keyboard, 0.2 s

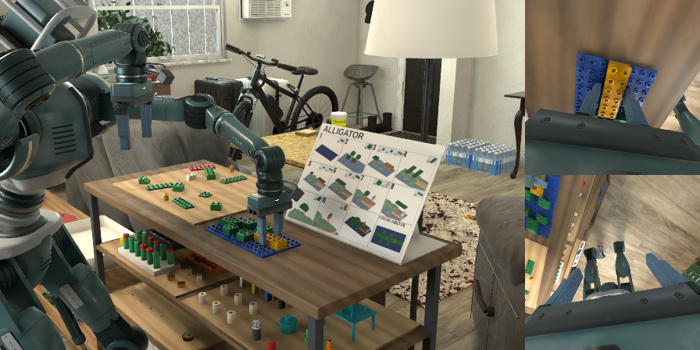R -274 263 1242, 0 100 0, -18 0 -98, 110. L 13 566 1416, 0 100 0, -78 0 -63, 39. Base. Camera 590, 0 27 96, 100 1 0

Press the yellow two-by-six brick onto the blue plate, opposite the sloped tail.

L> r2 z6
